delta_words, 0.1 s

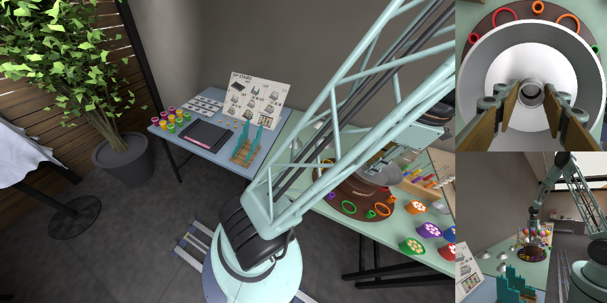R 608 517 402, 0 100 0, -59 0 -81, 40. Base. Camera 1443, 0 73 68, 100 0 0

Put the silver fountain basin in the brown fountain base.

R down 2 away 1 tipaway 0 close 8
